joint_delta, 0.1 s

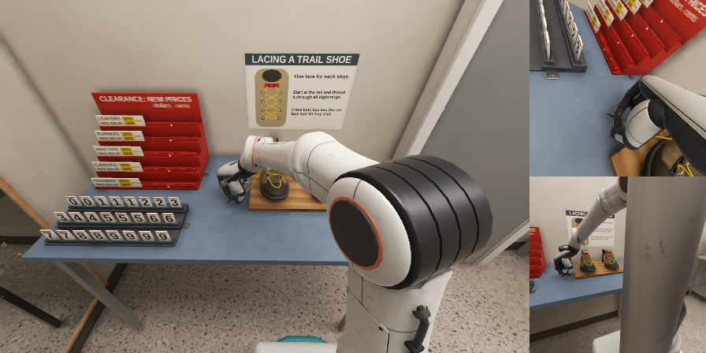R joints -22 11 107 17 35 -50, 591 288 19, -1 0 -100, 73 69 -1, 0, tips 23 58 155, 27 75 157, 9 64 89, -14 60 80, -31 59 73. Torso joints 309. Base. Camera 27 159 587, 78 1 -63, 2 -100 0

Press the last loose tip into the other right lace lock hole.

R516451508465530523500t504519488i504481488m500500500r500502499l501500500 B500500500
